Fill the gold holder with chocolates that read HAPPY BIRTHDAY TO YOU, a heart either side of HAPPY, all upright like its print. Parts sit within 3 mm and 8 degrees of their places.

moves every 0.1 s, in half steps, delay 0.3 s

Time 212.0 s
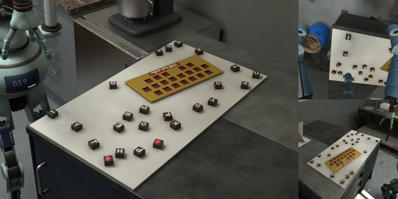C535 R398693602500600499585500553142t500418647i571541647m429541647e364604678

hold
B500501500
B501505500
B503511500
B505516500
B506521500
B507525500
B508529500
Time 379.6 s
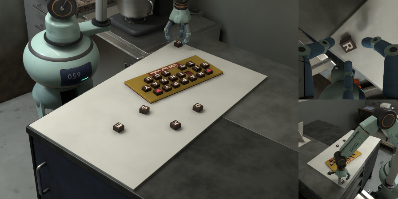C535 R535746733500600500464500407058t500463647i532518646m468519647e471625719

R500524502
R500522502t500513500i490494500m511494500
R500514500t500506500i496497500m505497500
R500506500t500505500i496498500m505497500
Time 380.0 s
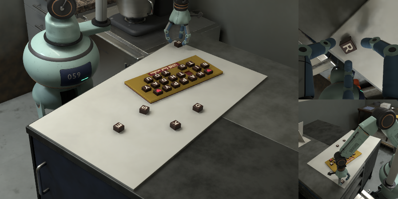C535 R534748733500600500465501406048t500468647i528516647m472517647e471626719

Rt500502499i498499499m502498499
Rt500505498i495497498m506496497
hold
Rt500506498i496497498m506496497
Ri496498499
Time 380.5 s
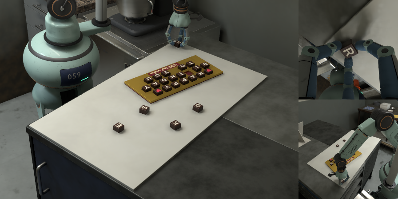C535 R535750733500600500465501406031t500477647i520512646m479513647e473627719

R500498500m505495498
R500486500t500504498i497499499m504495498
R500470496t500504499m503496499
R501454484
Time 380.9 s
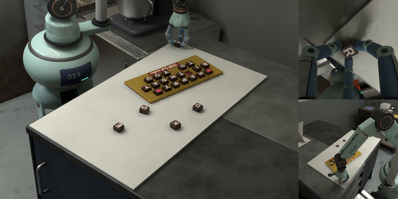C535 R535750733500600500465501406029t500478647i519511646m480513646e473627719

R503446466
R509456435500502500500i498499499m505496498
R511472407500504500500
R513488387502504500500
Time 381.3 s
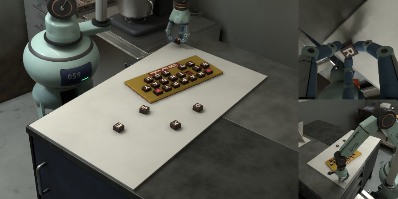C535 R535744732500600500465501406030t500478647i519511646m480512647e470624718

R514496378502504500500
R514500374500504500500
R514502376500504500500
R514506378500504500500i498498499m505495498
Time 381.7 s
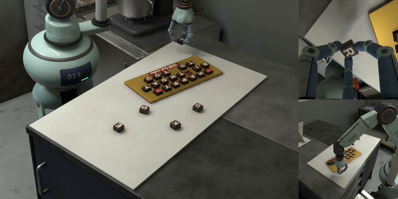C535 R537737713501600501463502407030t500478647i519511646m480512647e467622709

R513514385500504500500i497498499
R510522405t500505498i497497499m506495497
R509528431
R505526461498502498500i497498499
